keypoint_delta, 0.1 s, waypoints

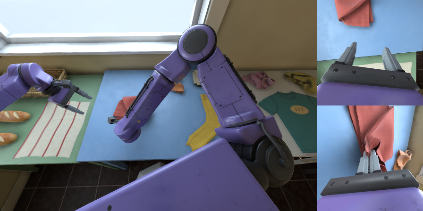R -116 557 293, -3 74 67, -4 -67 74, 7. L -353 471 306, 42 91 2, -25 14 -96, 70. Base. Head -24 57. Camera 1433, 0 84 54, 100 0 0

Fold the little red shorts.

R502521475498484518498488509 L500500500 B501500500 E501500
